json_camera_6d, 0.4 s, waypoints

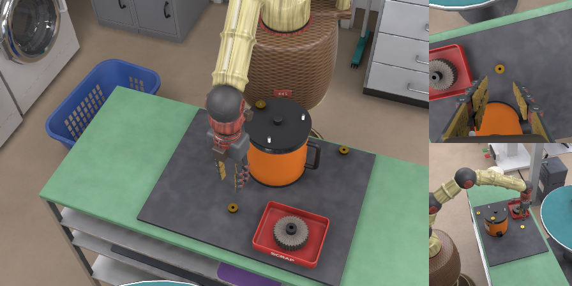R 43 87 1345, 8 62 78, -84 -39 39, 46. Base. Camera 2124, -7 -63 -78
{"arm": {"position": [0.043, 0.087, 1.345], "rotation": [-0.543, 0.684, -0.486, -0.836, -0.389, 0.387], "gripper": 0.046}, "base": [0.000, 0.000, 0.000]}

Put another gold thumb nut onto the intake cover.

{"arm": {"position": [0.048, 0.148, 1.412], "rotation": [-0.041, 0.779, -0.626, -0.997, 0.012, 0.080], "gripper": 0.046}, "base": [0.000, 0.000, 0.000]}
